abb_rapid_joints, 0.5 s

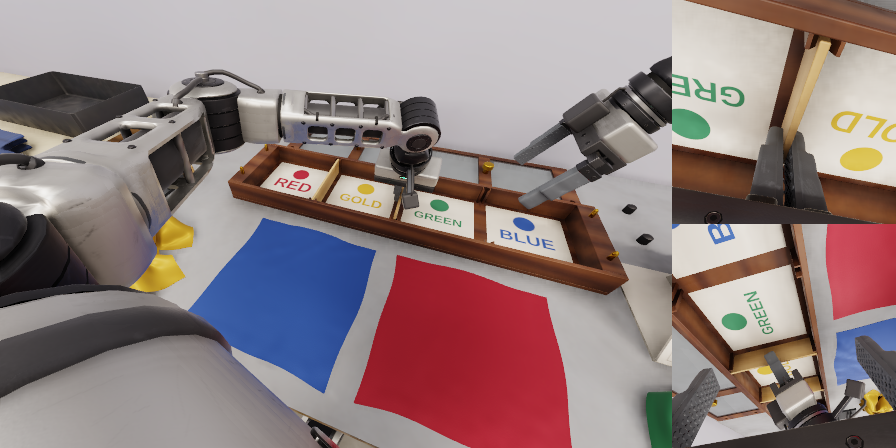R joints 97 14 -91 54 122 -81 -64, 551 -4 175, -11 48 -87, -97 -22 0, 110. L joints 82 37 -90 91 63 -79 73, 553 184 43, 35 10 -93, -26 96 1, 4. Torso joints 322. Base. Head 35 46. Camera 106 46 416, 57 40 -72, 57 -82 0
T_ROB_R: MoveAbsJ [96.9,14.0,-90.8,54.1,121.5,-80.9,-63.7], vmax, fine, tool0;
T_ROB_R: g_MoveTo 110.0;
T_ROB_L: MoveAbsJ [82.0,36.9,-89.7,91.3,63.0,-79.1,72.5], vmax, fine, tool0;
T_ROB_L: g_MoveTo 4.0;
Set_torso [322.1];
Set_base [0.0,0.0,0.0];
Set_head [34.9,46.1];

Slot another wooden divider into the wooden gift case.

T_ROB_R: MoveAbsJ [96.7,13.9,-90.9,53.9,121.5,-80.8,-63.8], vmax, fine, tool0;
T_ROB_L: MoveAbsJ [82.0,36.8,-91.0,90.9,62.9,-77.7,72.9], vmax, fine, tool0;
T_ROB_L: g_MoveTo 0.2;
Set_torso [323.7];
Set_base [0.0,0.1,0.0];
Set_head [34.8,46.1];
